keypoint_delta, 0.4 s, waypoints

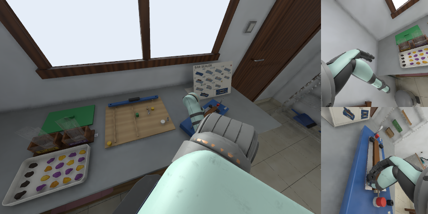R 281 575 476, 0 100 0, 98 0 20, 17, tips 7 23 103, 20 52 105, 5 54 105. L -491 105 -113, 0 100 0, 79 0 -62, 81, tips 13 10 103, 18 -89 104, 3 -90 105. Base. Head -52 44. Camera 1449, 3 72 69, 100 -4 0

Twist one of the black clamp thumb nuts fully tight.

R500500499514499506488499495t510527489i498487495m500487494 L500500500500500499500500499 B500500500
